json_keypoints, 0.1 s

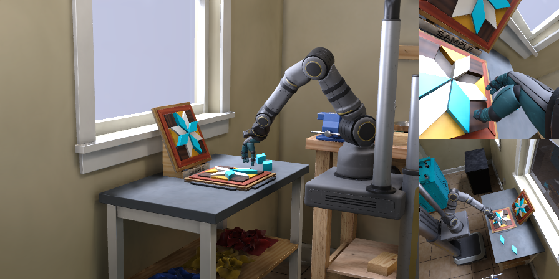R 493 -62 66, 0 0 -100, 78 -62 0, 48, tips 13 9 105, 18 70 106, 4 70 105. Base. Camera -438 1891 527, 49 -86 -17, -87 -49 1
{"arm": {"points": [492.4, -61.7, 185.5, 466.0, -40.6, 65.5, 519.1, -82.9, 65.6], "thumb": [13.3, 9.2, 104.7], "index": [18.1, 69.6, 105.6], "middle": [3.5, 69.9, 105.5]}, "base": [0.0, 0.0, 0.000]}

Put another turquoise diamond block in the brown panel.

{"arm": {"points": [490.0, -120.1, 186.3, 461.5, -101.9, 66.2, 518.9, -138.4, 66.4], "thumb": [12.3, 9.3, 104.7], "index": [18.0, 69.9, 105.6], "middle": [3.6, 70.3, 105.5]}, "base": [-0.1, 0.0, 0.000]}
